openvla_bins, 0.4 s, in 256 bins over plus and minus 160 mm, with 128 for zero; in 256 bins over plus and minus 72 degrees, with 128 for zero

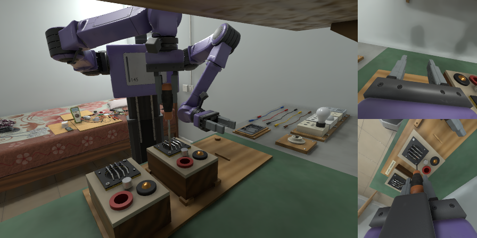R -31 -58 499, 4 95 32, 100 -3 -3, 30. L 169 28 638, 63 28 -72, -77 22 -59, 54. Camera 1184, -4 -95 -32

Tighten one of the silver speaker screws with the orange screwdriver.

128 133 129 129 161 140 1 128 128 128 128 128 128 146
